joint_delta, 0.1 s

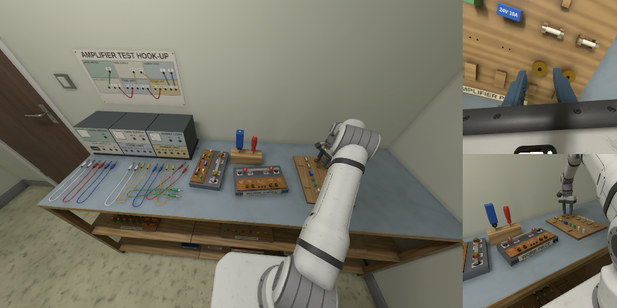R joints 27 58 62 0 61 -140, 680 -318 59, -1 0 -100, 92 39 -1, 37. Torso joints 531. Base. Camera 6 157 717, 73 6 -68, 9 -100 0

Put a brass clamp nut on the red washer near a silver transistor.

R500508500500492505500 B500500500
